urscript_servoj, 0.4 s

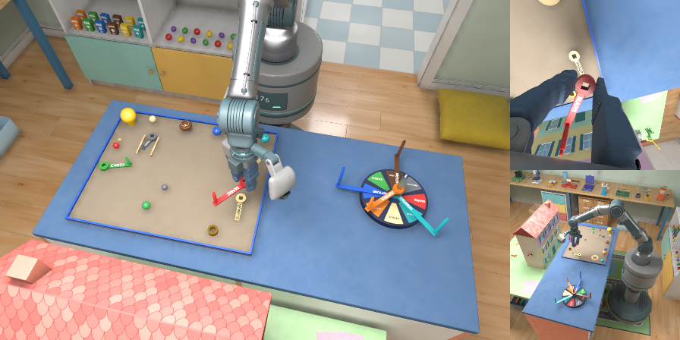R joints -3 37 86 5 54 31, 655 50 171, 5 8 -100, 51 86 9, 30. Torso joints 120. Base. Camera 1154 190 1009, -54 -14 -83, -22 97 -1
servoj([-0.0511, 0.6449, 1.4981, 0.0922, 0.9475, 0.5360])
rq_move(171)
set_torso([0.120])
set_base([0.000, 0.000, 0.0000])

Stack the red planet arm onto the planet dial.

servoj([-0.1953, 0.6165, 1.5455, 0.1152, 0.9645, 0.1789])
rq_move(198)
